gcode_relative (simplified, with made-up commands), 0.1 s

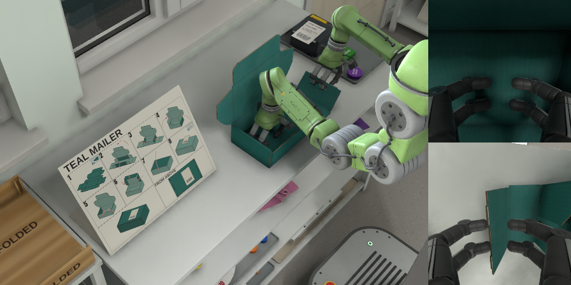R 502 -162 56, -1 25 -97, -2 97 26, 26, tips 19 -24 130, 18 19 129, -18 19 129, -18 -22 128. L 512 108 -3, 1 1 -100, 0 100 1, 26, tips 18 23 127, 18 -19 127, -18 -19 127, -18 22 128. Base. Camera -204 1071 1370, 46 -46 -76, -71 -70 0

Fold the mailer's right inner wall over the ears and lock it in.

T1 G91 G1 X0.3 Y-8.8 Z-10.5 A0.0 B0.0 C0.0 S27.3
T2 G91 G1 X0.0 Y0.0 Z0.0 A0.0 B0.0 C0.0 S31.6
